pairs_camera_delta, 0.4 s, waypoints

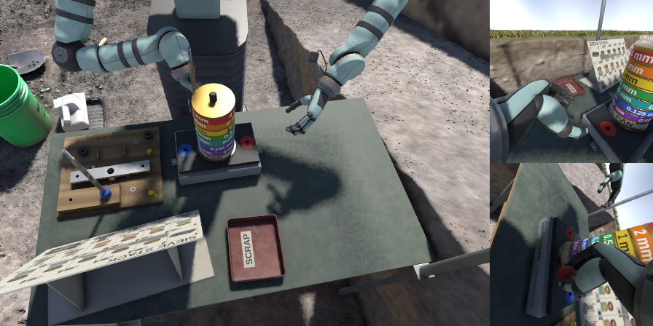R -143 -152 908, -22 69 69, 85 48 -21, 20, tips 13 23 104, 17 57 105, 3 55 104. L 124 -120 826, -74 32 60, 0 -89 46, 49, tips 12 -9 104, 18 -71 105, 3 -70 105. Base. Camera 1587, 4 -46 -89

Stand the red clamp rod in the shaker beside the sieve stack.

R: position x=+94 y=-12 z=+6 rotation rx=-0.3 ry=+3.4 rz=+6.1 grip=-14 thumb thumb_x=+2 thumb_y=+24 thumb_z=-9 index index_x=+0 index_y=-19 index_z=-7 middle middle_x=+1 middle_y=-6 middle_z=-2 | L: position x=+0 y=+0 z=+0 grip=+1 thumb thumb_x=+0 thumb_y=+0 thumb_z=+0 index index_x=-1 index_y=+0 index_z=+0 middle middle_x=+0 middle_y=+0 middle_z=+0 | base forward=+0 left=+0 turn_left=+0.0
